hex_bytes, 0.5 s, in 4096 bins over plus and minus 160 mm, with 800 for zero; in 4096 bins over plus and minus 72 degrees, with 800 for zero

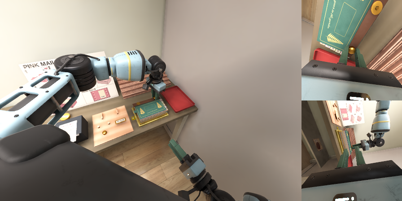R 89 426 151, -56 1 83, -1 -100 0, 22. L 27 439 441, 0 100 1, -63 0 78, 21. Base. Head 22 47. Camera 515, 0 73 68, 100 0 0

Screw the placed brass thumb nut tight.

800800800800800800CD97FF8008007F9804435AC4800800800800800
